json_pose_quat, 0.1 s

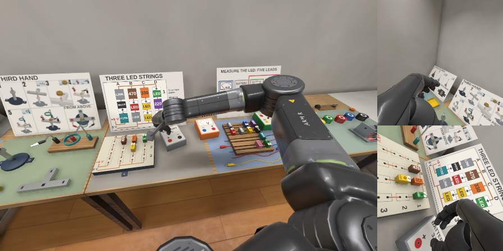R 537 -138 114, 15 -25 -96, 90 43 3, 24, tips 15 27 124, 24 67 125, 6 66 125, -10 40 66, -21 39 60. L 435 370 440, 77 -23 -60, -50 -79 -35, 96, tips 15 12 123, 21 -106 124, 4 -106 125, -13 -107 122, -28 -104 102. Base. Head -25 40. Camera 99 -35 562, 65 -33 -68, -43 -90 3
{"right": {"position": [0.537, -0.138, 0.114], "rotation": [0.130, 0.532, 0.834, -0.065], "gripper": 0.024, "thumb": [0.015, 0.027, 0.124], "index": [0.024, 0.067, 0.125], "middle": [0.006, 0.066, 0.125], "ring": [-0.010, 0.040, 0.066], "little": [-0.021, 0.039, 0.060]}, "left": {"position": [0.435, 0.370, 0.440], "rotation": [0.036, -0.835, 0.320, -0.446], "gripper": 0.096, "thumb": [0.015, 0.012, 0.123], "index": [0.021, -0.106, 0.124], "middle": [0.004, -0.106, 0.125], "ring": [-0.013, -0.107, 0.122], "little": [-0.028, -0.104, 0.102]}, "base": [0.000, 0.000, 0.000], "head": [-0.444, 0.699]}

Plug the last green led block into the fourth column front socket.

{"right": {"position": [0.513, -0.191, 0.113], "rotation": [0.111, 0.646, 0.751, -0.084], "gripper": 0.025, "middle": [0.007, 0.067, 0.125], "ring": [-0.010, 0.041, 0.066]}, "left": {"position": [0.435, 0.369, 0.440], "rotation": [0.037, -0.835, 0.320, -0.446]}, "head": [-0.442, 0.697]}
